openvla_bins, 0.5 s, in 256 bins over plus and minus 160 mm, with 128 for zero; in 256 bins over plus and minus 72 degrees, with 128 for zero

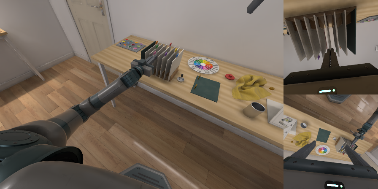R 349 -201 273, -8 38 92, -94 -34 5, 128. L 82 -239 690, 56 -63 54, -83 -42 37, 3. Base. Head 19 49. Camera 511, 0 -65 -76

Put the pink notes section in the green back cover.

128 128 128 128 128 128 255 124 92 76 129 128 129 0 128 128 128 128 128
